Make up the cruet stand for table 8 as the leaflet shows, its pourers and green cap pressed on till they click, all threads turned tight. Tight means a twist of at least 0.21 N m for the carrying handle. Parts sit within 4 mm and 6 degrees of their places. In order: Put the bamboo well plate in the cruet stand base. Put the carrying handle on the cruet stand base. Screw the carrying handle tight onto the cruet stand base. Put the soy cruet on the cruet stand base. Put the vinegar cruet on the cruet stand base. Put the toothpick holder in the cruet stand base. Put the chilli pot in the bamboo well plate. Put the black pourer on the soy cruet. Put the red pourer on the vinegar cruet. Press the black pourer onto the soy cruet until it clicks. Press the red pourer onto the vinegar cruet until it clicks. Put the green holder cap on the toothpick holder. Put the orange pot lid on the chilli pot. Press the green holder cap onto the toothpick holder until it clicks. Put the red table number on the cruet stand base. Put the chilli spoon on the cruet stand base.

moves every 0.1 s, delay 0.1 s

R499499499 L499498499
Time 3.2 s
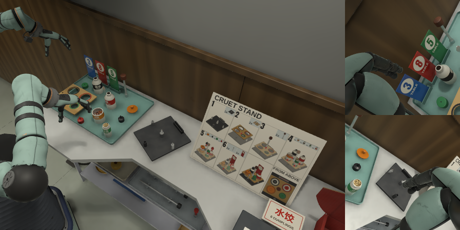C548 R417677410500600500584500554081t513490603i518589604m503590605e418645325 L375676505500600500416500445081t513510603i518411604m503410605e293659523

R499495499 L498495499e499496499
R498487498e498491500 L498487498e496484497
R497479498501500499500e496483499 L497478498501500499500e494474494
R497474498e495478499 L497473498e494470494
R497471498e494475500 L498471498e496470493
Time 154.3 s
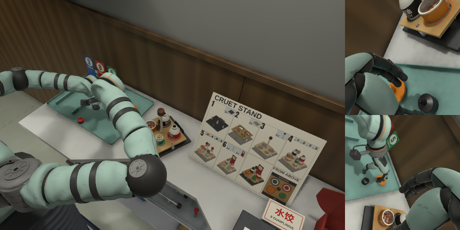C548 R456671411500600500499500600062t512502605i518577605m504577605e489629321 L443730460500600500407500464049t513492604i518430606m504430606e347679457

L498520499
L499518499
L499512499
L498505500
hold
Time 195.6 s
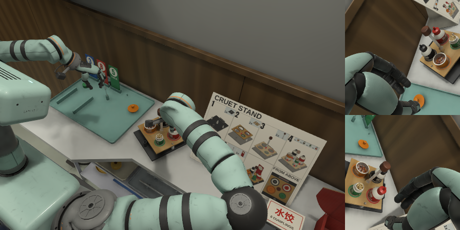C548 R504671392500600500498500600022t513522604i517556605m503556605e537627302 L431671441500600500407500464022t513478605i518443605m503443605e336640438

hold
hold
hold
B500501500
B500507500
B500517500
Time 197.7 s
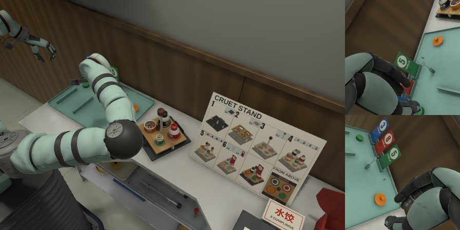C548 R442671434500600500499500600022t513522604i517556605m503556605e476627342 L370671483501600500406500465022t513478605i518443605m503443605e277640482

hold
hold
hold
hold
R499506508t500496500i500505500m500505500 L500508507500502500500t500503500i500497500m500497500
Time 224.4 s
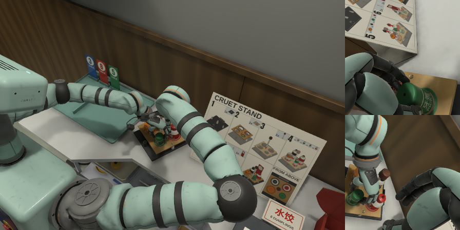C548 R500671398500600500498500600032t512516605i517561605m503562605e533627308 L490723421500600500400500506034t512485604i518439605m503438605e395678439

Lt500502500
hold
L498497500
L498491500m501500500
L497485500
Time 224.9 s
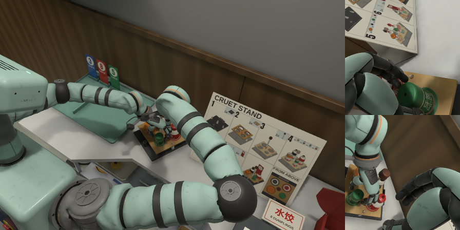C548 R500671398500600500498500600032t512516605i517561605m503562605e533627308 L490722421500600500400500506042t512488604i518433605m503433605e395678439

L490485500
L483489500
L483496500
L486501500
L492503500
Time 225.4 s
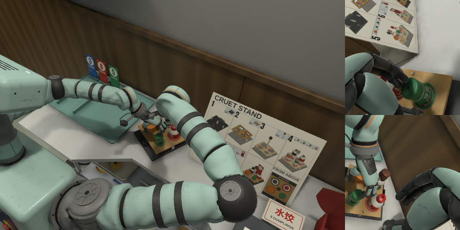C548 R500671398500600500498500600032t512516605i517561605m503562605e533627308 L484718421500600500400500506042t512488604i518433605m504433605e389676443

L497504500
L499504500
L499504499
L499506499
L499508500i500499500
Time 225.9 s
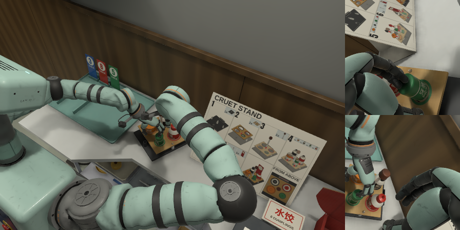C548 R500671398500600501498499600032t512516605i517561605m503562605e533627308 L483719421501600500400501506042t512488604i518434605m504433605e389677443

L498512500i500498500m500499501
L498515500
L498515500
L498514500i500497501m500498502
L498508501
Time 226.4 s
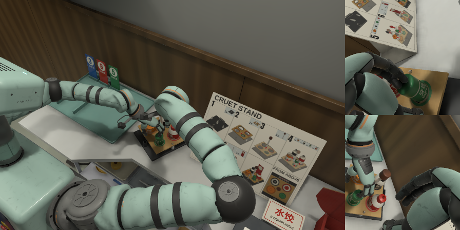C548 R500671398500600501498499600032t512516605i517561605m503562605e534627308 L483720421504600500400504506042t512488604i518434604m503434604e388678442

L498502501i500497502
L499498500m500498502
L500495499i500497501
L505493499
L511493498i500500499
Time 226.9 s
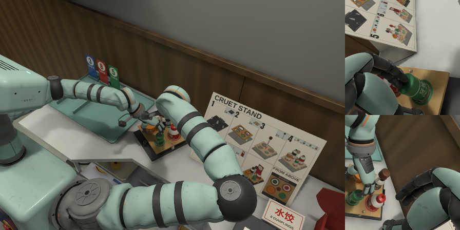C548 R500671399500600500498500600032t512516605i517561605m503562605e533627308 L484718422501600499400501506044t512488604i518431606m503431606e389676443

L514499498i500502499m500501499
L513506499
L507511500m500501499
L502512500
L499507499
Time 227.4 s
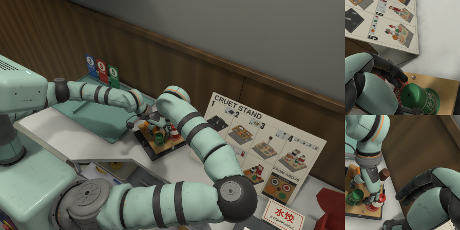C548 R500671398500600501498499600032t512516605i517561605m503562605e533627308 L490721421500600500400500506043t512488604i518433605m503433605e395676440

L498501499
hold
hold
Lt500495500i500505500m500505500
hold
R498499500 Li500505500m500505500
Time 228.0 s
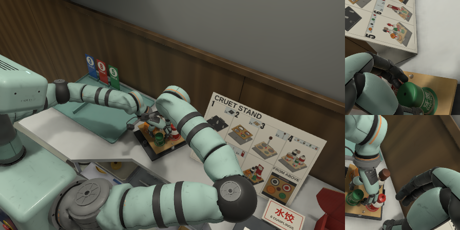C548 R500671398500600500498499600032t512516605i517561605m503562605e533627308 L490723421500600500400500506038t512486604i518435605m504435605e395678439

Lt500496500i500505500m500505500
hold
Lt500499500i500501500m500499500
Lt501495499i500502499m500500499
Lt501491498i500505499m500502499
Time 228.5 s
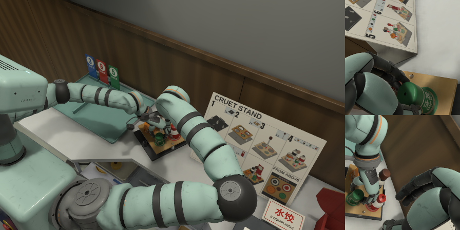C548 R500671398500600500498500600032t512516605i517561605m503562605e533627308 L490723421500600500400500506032t512483604i518439605m504439605e395678439

L499498500t501493499i500504499m500502500
L499495500t500495499m500502500
L498494499
L498494499
L499494500
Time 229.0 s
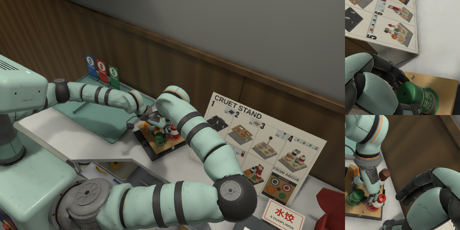C548 R500671398500600500498500600032t512516605i517561605m503562605e533627308 L490721421500600500400500506030t512482604i518439605m503439605e395677440

L499496500
hold
Lt501493499i500505499m500503499
Lt501492499
L498500499i499506499
L498504499t501491498
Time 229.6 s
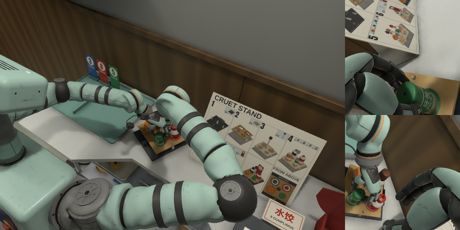C548 R500671398500600500498500600032t512516605i517561605m503562605e533627308 L490721421500600500400500506030t513482604i518440605m503440605e395677440

L499505499
hold
hold
L498498500
hold
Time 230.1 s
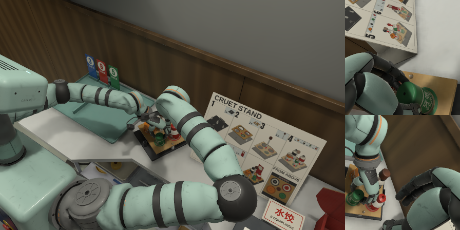C548 R500671398500600500498500600032t512516605i517561605m503562605e533627308 L490723421500600500400500506029t513481604i517440605m503440605e395678439

Lt500496500i500503500m500502500
Lt499500500i500501500m500501500
Lt500501500i500499500m500499500
Lt500501500i500498500m500498500
Lt500502500i500497500m500497500
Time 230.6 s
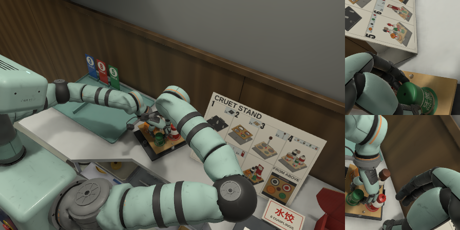C548 R500671398500600500498500600032t512516605i517561605m503562605e533627308 L490723421500600500400500506032t512483604i517439605m503439605e395678439

Lt500503500i500497500m500497500
Lt500508500i500492500m500492500
Lm500492500
hold
Lt500503500i500498500
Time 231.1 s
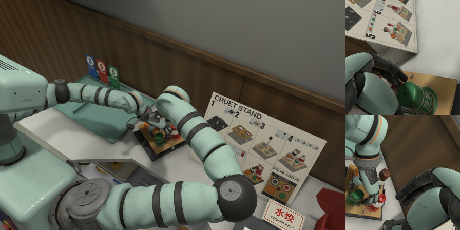C548 R500671398500600500498500600032t512516605i517561605m503562605e533627308 L490723421500600500400500506047t512490604i518430605m503430605e395678439

hold
hold
L499493500
L499482500
L498470499
L498462499
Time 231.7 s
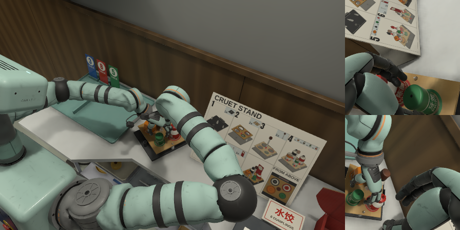C548 R500671398500600500498500600032t512516605i517561605m503562605e533627308 L490718421500600500400500506051t512492604i518429605m503429605e395676440

L496458501
L492457503500499500500
L483460507500496500500
L471466511500494500500
L462472514500493500500
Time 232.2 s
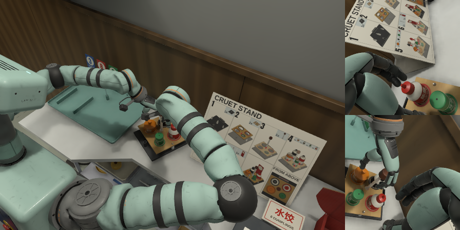C548 R500671398500600500498499600032t512516605i517561605m503562605e533627308 L485696424500600500400500502051t512492604i518429605m503429605e393663445

L457478517500492500500
L455481518500492500500
L455482518499491501500e458489508
L455481517499491501500
L455482518500491501500
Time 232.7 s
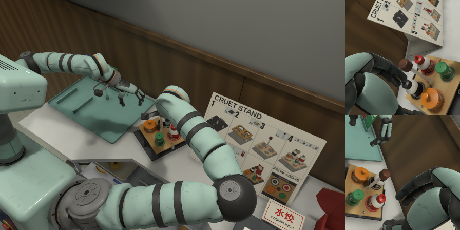C548 R500671398500600500498500600032t512516605i517561605m503562605e533627308 L459684434501600500401501485051t512492604i518429605m503429605e366653452

L455482518500491501500
L454481518500491501500
L455482517500491501500
L457483517499492500500
L463485515499493500500
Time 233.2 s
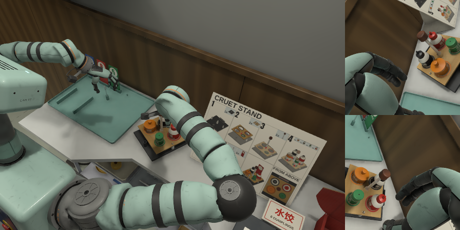C548 R500671398500600500498500600032t512516605i517561605m503562605e533627308 L438675443501600500405501470051t512492604i518429605m503429605e346645450

L472488511500495501500
L483492506500497501500
hold
hold
L500499500
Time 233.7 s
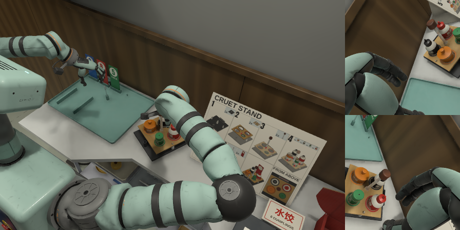C548 R500671398500600500498500600032t512516605i517561605m503562605e533627308 L427671447501600500407501464051t512492604i518429605m503429605e332640445

hold
hold
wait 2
L500499498
hold
hold
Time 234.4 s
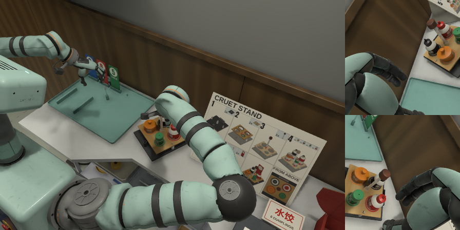C548 R500671399500600500498500600032t512516605i517561605m503562605e533627308 L427671447500600500407500464051t512492604i518429605m503429605e333640445

hold
B500502500
B500510500
B499521500
B499532500
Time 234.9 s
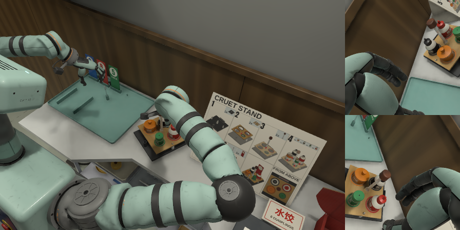C548 R498671400499600501498499600032t512516605i517561605m503562605e530627311 L425671448500600500407500464051t512492604i518429605m503429605e329640448

B499541500
B499549500
B498556500
B498561500
B498564500
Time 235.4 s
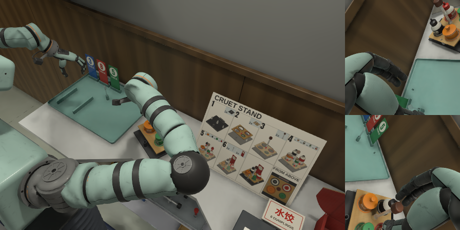C548 R475671414500600500498500600032t512516605i517561605m503562605e512627322 L403671462500600500407500464051t512492604i518429605m503429605e311640458

B498565500
B498565500
B499562500
B499558500
B498552500
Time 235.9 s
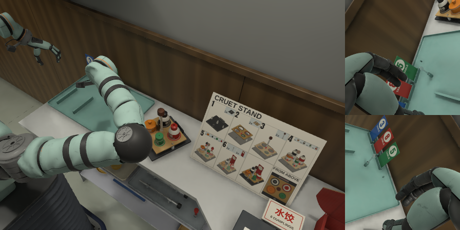C548 R445671432500600500498500600032t512516605i517561605m503562605e481627340 L372671481501600500407500464051t512492604i518429605m503429605e281640477

R502499497500500500500 B498544500
B499535500
B500525500
B500514500
hold
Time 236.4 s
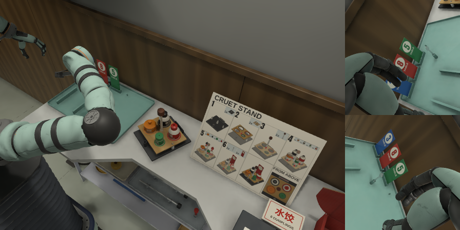C548 R427671443500600500498500600032t512516605i517561605m503562605e462627352 L355671491501600499407501464051t512492604i518429605m503429605e262640489

hold
hold
hold
L497499500500499500500
hold
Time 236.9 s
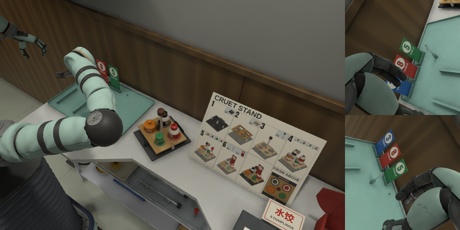C548 R428671442500600500498500600032t512516605i517561605m503562605e461627353 L356671491500600500407500464051t512492604i518429605m503429605e261640490

hold
hold
hold
R498501509501502500500t500505500i500496500m500496500
R495503522501505500500t500506500
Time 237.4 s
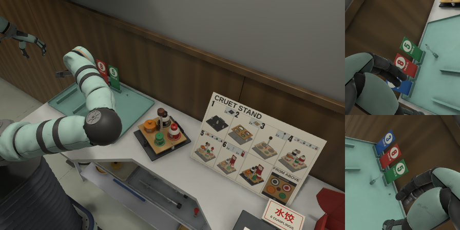C548 R428671443500600500498500600032t512517605i517561605m503562605e461627353 L356671491500600500407500463051t512492604i518429605m503429605e261640490

R492505534501507499500i500496500m500496500
R491506542502509499500t500504499m500499500
R490507546503510499500t501515496i500491498m500495499
R490507546503510499500t500502500i500499500m500499500
R491507546503510499500t501509497i500494498m500496499
